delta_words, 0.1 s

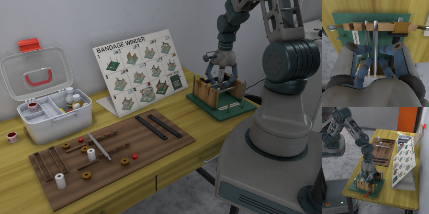R 262 527 1065, -1 100 0, 26 0 97, 32, tips 0 -26 157, 26 0 157, 0 25 157, -25 0 156. Base. Camera 624, 0 52 85, 100 0 0

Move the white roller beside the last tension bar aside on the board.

R right 0 open 2t500499501i501500501m500501501r498500501 B500500500
